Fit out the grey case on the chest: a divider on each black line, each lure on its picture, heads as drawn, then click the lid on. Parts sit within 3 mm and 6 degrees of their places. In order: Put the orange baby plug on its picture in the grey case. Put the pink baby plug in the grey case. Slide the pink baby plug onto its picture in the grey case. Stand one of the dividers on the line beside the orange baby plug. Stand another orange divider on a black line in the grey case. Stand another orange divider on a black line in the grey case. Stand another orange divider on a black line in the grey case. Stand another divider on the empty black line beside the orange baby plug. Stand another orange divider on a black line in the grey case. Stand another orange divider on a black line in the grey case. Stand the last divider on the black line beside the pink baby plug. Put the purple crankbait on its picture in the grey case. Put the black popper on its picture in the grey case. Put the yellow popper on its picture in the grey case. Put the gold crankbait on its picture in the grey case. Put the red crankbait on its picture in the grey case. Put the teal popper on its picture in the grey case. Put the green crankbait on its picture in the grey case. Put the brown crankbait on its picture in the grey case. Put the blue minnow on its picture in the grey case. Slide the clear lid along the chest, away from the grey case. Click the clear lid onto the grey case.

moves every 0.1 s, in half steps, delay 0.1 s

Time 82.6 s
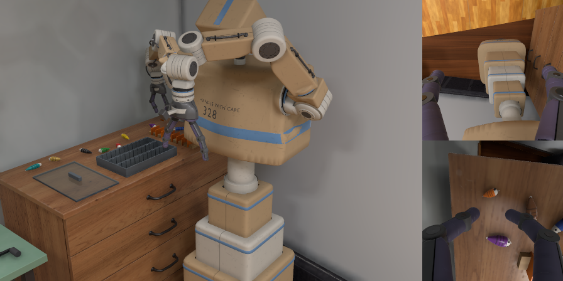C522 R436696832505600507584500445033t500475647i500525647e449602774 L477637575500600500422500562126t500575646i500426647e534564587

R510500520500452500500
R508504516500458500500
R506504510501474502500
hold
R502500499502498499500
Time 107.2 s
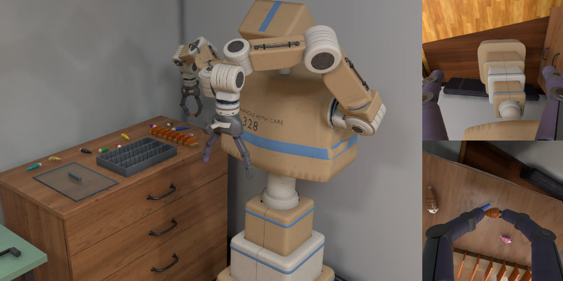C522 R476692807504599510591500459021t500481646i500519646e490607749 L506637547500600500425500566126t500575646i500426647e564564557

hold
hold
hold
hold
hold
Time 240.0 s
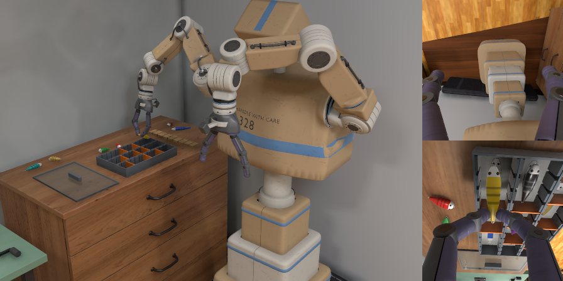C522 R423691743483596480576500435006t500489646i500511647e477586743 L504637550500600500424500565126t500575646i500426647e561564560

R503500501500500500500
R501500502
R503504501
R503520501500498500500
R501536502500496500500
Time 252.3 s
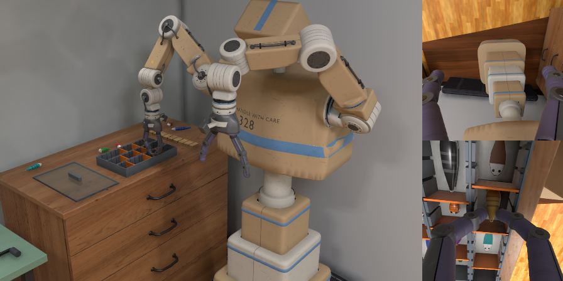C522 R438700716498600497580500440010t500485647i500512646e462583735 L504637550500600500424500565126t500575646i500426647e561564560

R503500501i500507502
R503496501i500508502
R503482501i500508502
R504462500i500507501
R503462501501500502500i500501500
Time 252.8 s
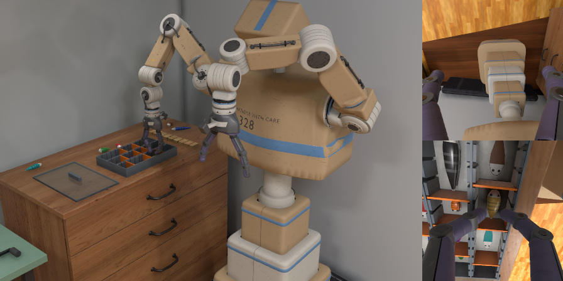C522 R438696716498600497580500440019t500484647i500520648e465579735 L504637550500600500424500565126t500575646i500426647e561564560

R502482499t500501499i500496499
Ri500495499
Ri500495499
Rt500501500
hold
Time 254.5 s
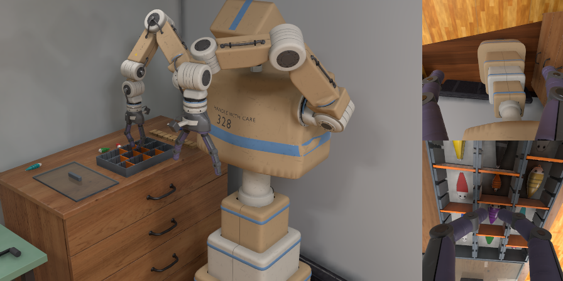C522 R415694720498600498580500440012t500485646i500514647e443578738 L480637554500600500424500565126t500575646i500426647e538564564

B516473499
B508485499
hold
hold
hold
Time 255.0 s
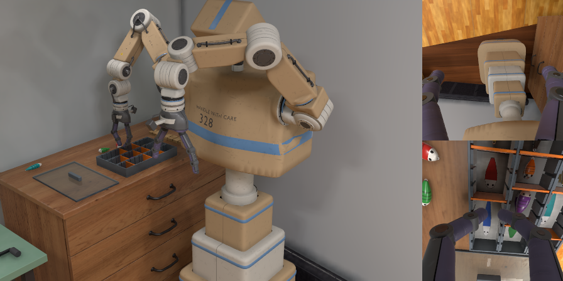C522 R407693722498600498580501440012t500485646i500514647e435578740 L472637555500600500424500565126t500575646i500426647e529564565

hold
hold
hold
R498498508503514498500t500497500i500502500
R495496518505532497500i500503500
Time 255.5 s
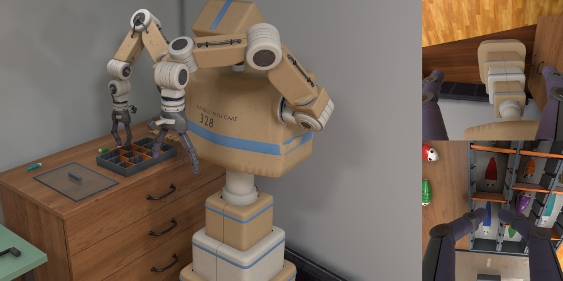C522 R406693723498600499577501436013t500485646i500515647e434578740 L471637555500600500424500565126t500575646i500426647e529564565

R493496526507548493500
R489496535508560490500
R487500539508564486500
R485500540508568486500
R485502540505570485500
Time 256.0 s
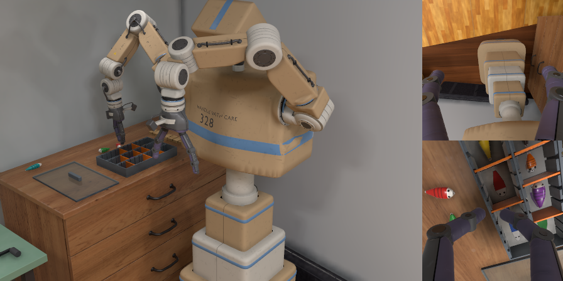C522 R402692733512599503525500403018t500482646i500517647e430579738 L471637555500600500424500565126t500575646i500426647e529564565

R487502543502570485500
R487504543502568485500
R486504542500570486500
R487506543496570486500
R487506546493570485500
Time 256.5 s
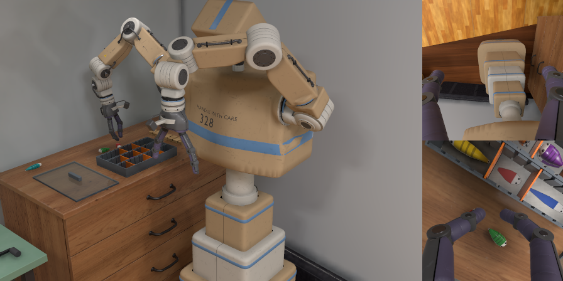C522 R398693745525596489459500409018t500482646i500517647e424588739 L471637555500600500424500565126t500575646i500426647e529564565

R487508546493570485500
R488508545493568488500
R489508542492564491500
R491510539490560492500
R493510530492546495500
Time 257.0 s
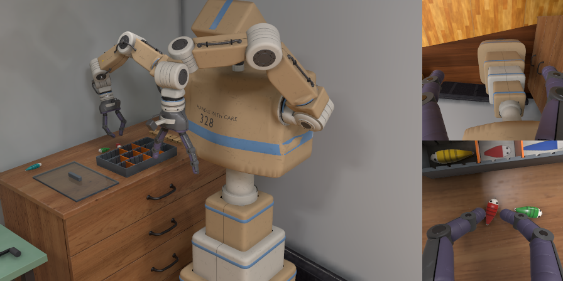C522 R395695755522592467417500444018t500482646i500517647e420601742 L471637555500600500424500565126t500575646i500426647e529564565

R495510522493532497500
R500506512497518499500
hold
hold
hold
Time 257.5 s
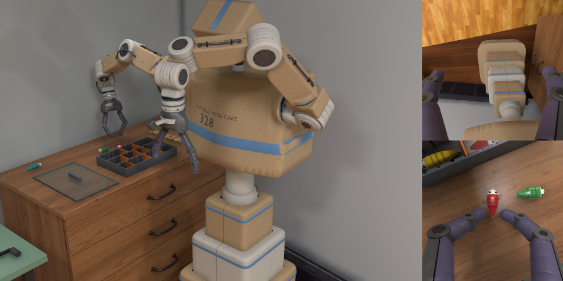C522 R394696757518591462409500458018t500482646i500517647e420606743 L471637555500600500424500565126t500575646i500426647e529564565

R501526502500498500500
R498550501500496500500
R498548501500496500500
R501532502
R503520501
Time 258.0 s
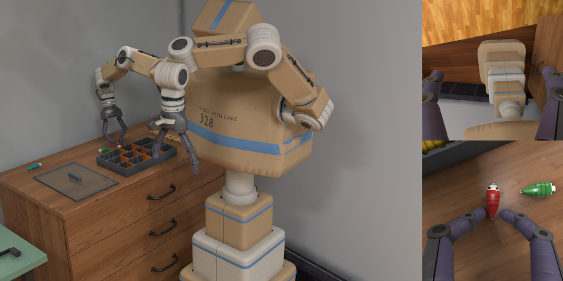C522 R394705758519590462410500456018t500482646i500517647e418613743 L471637555500600500424500565126t500575646i500426647e529564565

R502514499
R502508499
R503504501
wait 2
Rt500505500i500495500
hold
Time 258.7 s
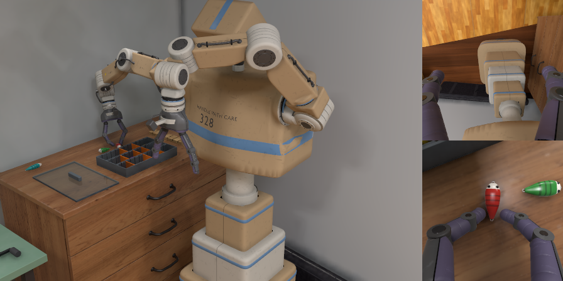C522 R394707758519591462410500456018t500483646i500518647e418614743 L471637555500600500424500565126t500575646i500426647e529564565

hold
Rt500505500i500495500
Rt500505500i500495500
Rt500505500i500495500
Rt500502499i500496498
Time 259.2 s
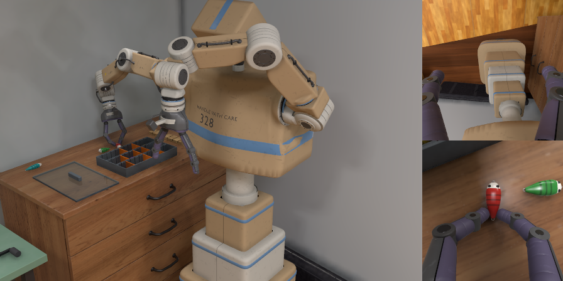C522 R394707758519591462410500456007t500488647i500512647e418614743 L471637555500600500424500565126t500575646i500426647e529564565

Rt500504498i500493497
hold
Rt500506498i500492497
hold
hold
R502496499
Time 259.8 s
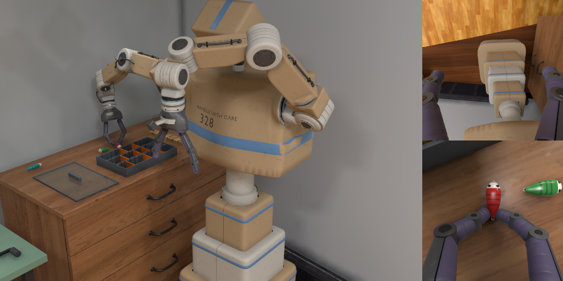C522 R394707758519591462410501456006t500489646i500511647e418614743 L471637555500600500424500565126t500575646i500426647e529564565

R502486499
R503470501t500504498i500493498
R503452501i500494498
R502430499
R502420499
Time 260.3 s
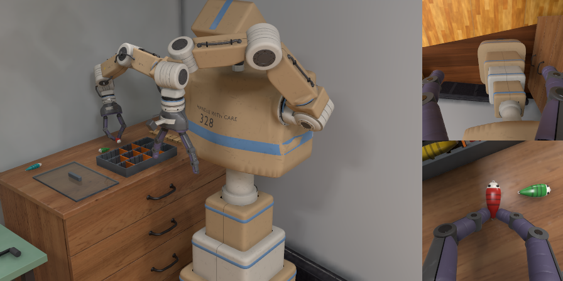C522 R394694758519591463410500456006t500489646i500512647e419606742 L471637555500600500424500565126t500575646i500426647e529564565

R503446498t500504499
hold
R502500499
hold
hold
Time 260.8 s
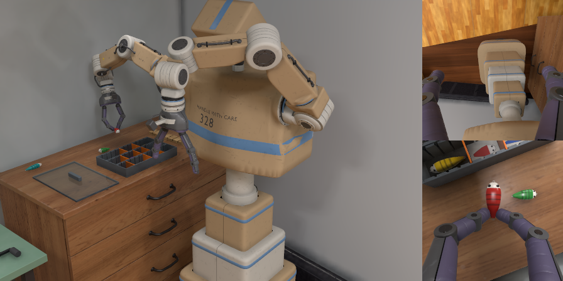C522 R394689758519591462410500456006t500489646i500512647e420602742 L471637555500600500424500565126t500575646i500426647e529564565

B506500500
B515499500
B525499500
B532499500
B539498500
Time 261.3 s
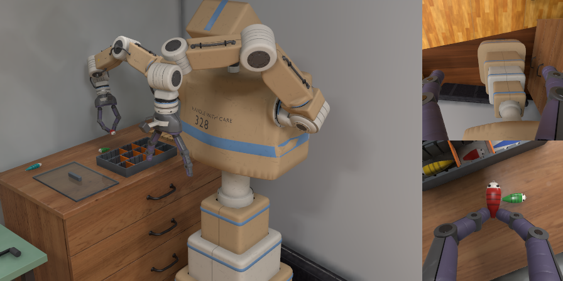C522 R387689750519591462410500456006t500489646i500512647e413602734 L465637548500600500424500565126t500575646i500426647e522564558

B542498500
B543498500
B542499500
B537499500
B530499500
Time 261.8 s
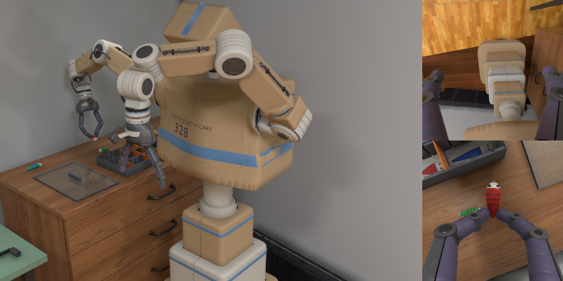C522 R372689734519591462410500456006t500489646i500512647e398602718 L449637531500600500424500565126t500575646i500426647e507564542

B521499500
B511499500
hold
hold
hold
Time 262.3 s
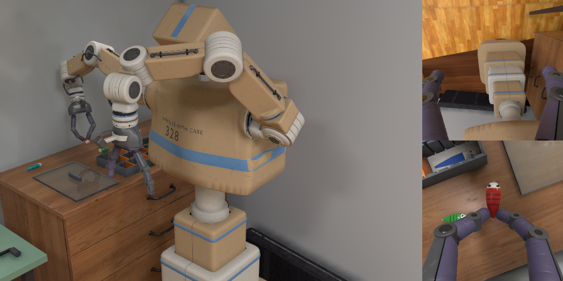C522 R368689730519591462410500456006t500489646i500512647e394602714 L445637528500600500424500565126t500575646i500426647e503564538

hold
hold
hold
R522494501508514505500
R543490501516530507500
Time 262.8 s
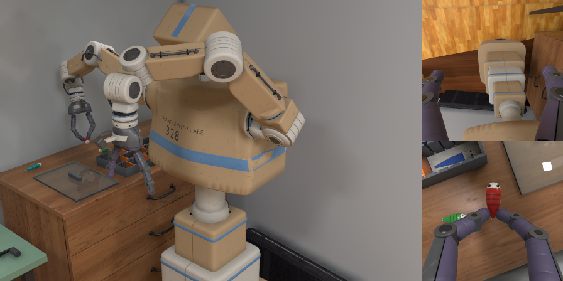C522 R370688730514592465407500463006t500489646i500512647e397599716 L445637528500600500424500565126t500575646i500426647e503564538

R569488501524544508500
R575494500530550507500
R558498499524538504500
R536500501514524500500
R526502500511518498500
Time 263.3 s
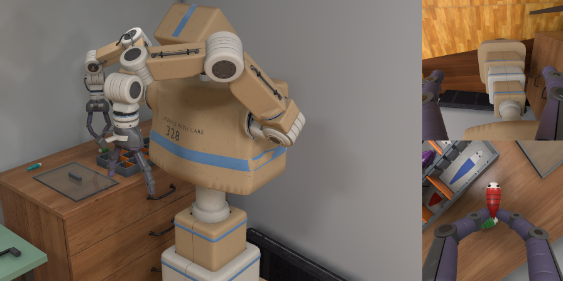C522 R384687731501598482400500497006t500489646i500512647e429593726 L445637528500600500424500565126t500575646i500426647e503564538

R526500500511518498500
R528500499512518500500e528482496
R524502501512516500500e511456484
R524502501512516500500e471408454
R547504499517532497500e448390431
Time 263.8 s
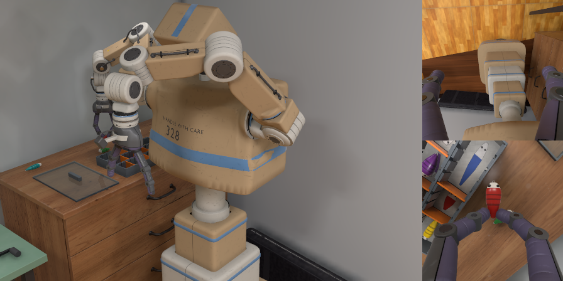C522 R390687731500600492401500512006t500489646i500512647e432582722 L445637528500600500424500565126t500575646i500426647e503564538

R573504496529552494500e448406429
R581506497534558490500e448440440
R577510499530558488500e442470456
R565514502525548487500t500505498i500493498e452494476
R547516504519536488500i500492497e465508493
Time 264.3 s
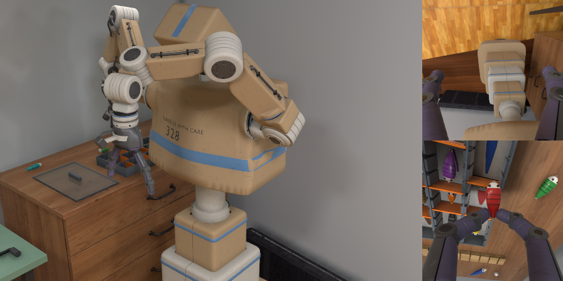C522 R409689731512598517418500557006t500489646i500512647e417569708 L445637528500600500424500565126t500575646i500426647e503564538

R527512502510520494500t500504498i500494498
hold
R504502500500502500500
hold
hold
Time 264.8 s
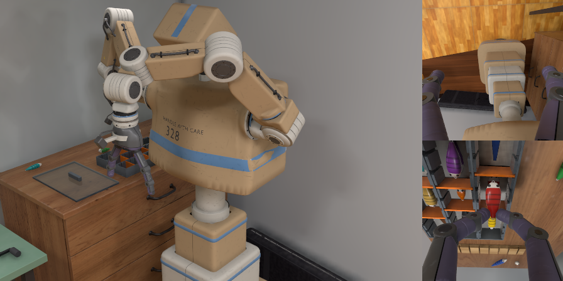C522 R413691732517597520424500565006t500489646i500512647e415570709 L445637528500600500424500565126t500575646i500426647e503564538

R501514502
R501534502500498500500
R501542502
R500536500500498500500
R501526497
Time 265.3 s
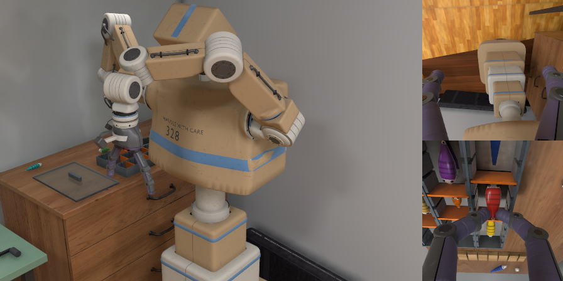C522 R412698732517597520423500564006t500489646i500512647e411576712 L445637528500600500424500565126t500575646i500426647e503564538

R501516497
R501510497
R502506499
R500504500
R500504500
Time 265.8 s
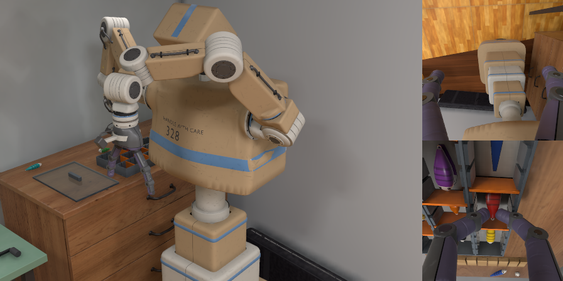C522 R412701731517597520423500564005t500489646i500511647e410578713 L445637527500600500424500565126t500575646i500426647e503564538

hold
hold
Rt500503499i500497499
Rt500501500i500499500
Rt500498500i500502500
Rt500497500i500504500
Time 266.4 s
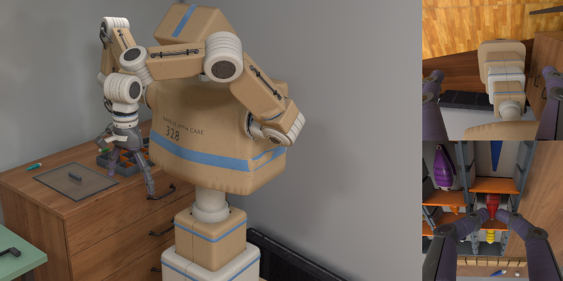C522 R412701731516597520423500564007t500487647i500511647e410578713 L445637528500600500424500565126t500575646i500426647e503564538

hold
hold
hold
R500498500t500499500i500505502
R500490500
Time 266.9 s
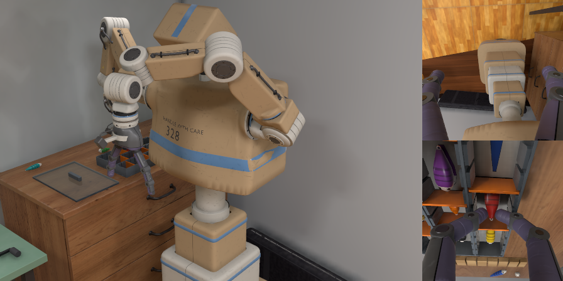C522 R412700731516597520423500564010t500485646i500512646e410578713 L445637528500600500424500565126t500575646i500426647e503564538

R503476501i500506502
R499468498500494500500i500503501
R485476491498480501500i500500499
R467486485495464503500i500498499
R450490480492446503500
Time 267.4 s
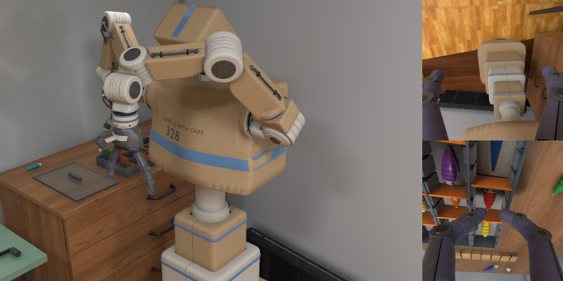C522 R406694729511597520412500547014t500485646i500515647e412572710 L445637528500600500424500565126t500575646i500426647e503564538

R436492474490434504500
R428494472488428503500
R424496470488424503500
R424498470488424500500
R423498471489422497500t500501500
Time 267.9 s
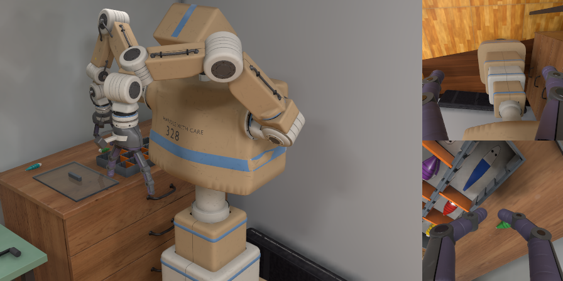C522 R387692722499599514401501486013t500485646i500515647e409571707 L445637528500600500424500565126t500575646i500426647e503564538

R423498471489422497500
R424498470489424497500
R423498471490422495500
R423500471491424494500
R420502470493422493500
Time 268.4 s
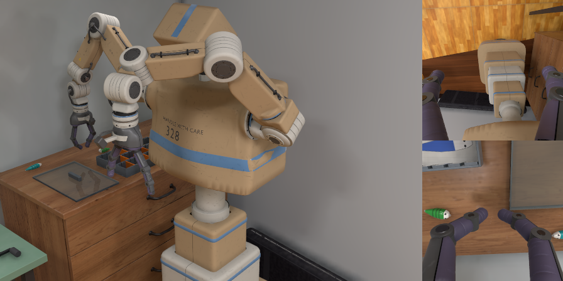C522 R365692713498600502437500423012t500486646i500515647e399575703 L445637528500600500424500565126t500575646i500426647e503564538

R420504470495422492500
R422504469496424490500
R420504467498422489500
R420506467500422488500e432540437
R420506467501422490500e434542428
